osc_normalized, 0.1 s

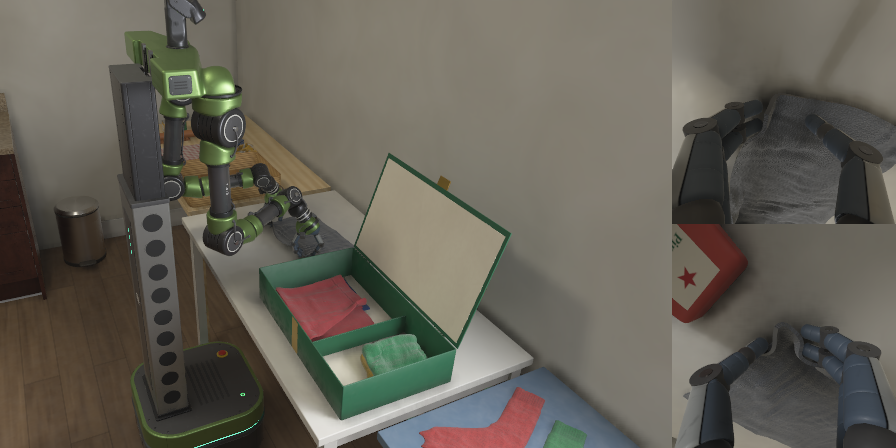R 439 -95 32, 0 -1 -100, -83 56 -1, 36, tips 0 -27 144, 12 27 146, -12 26 145. L 422 198 30, 0 0 -100, 94 34 0, 46, tips 0 32 145, 12 -31 146, -12 -31 147. Base. Camera -389 -1829 1185, 42 77 -47, 89 -46 5

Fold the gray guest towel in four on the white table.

[-0.007, -0.005, 0.015, 0.000, 0.000, 0.000, 0.45, 0.000, -0.006, 0.011, 0.000, 0.000, 0.000, 0.000, 0.000, 0.000, 0.000, 0.000, 0.007, 0.000, 0.000, 0.000, 0.26, 0.000, 0.000, 0.000, 0.000, 0.000, 0.000, 0.000, 0.000, 0.000, 0.000, 0.000, 0.000]
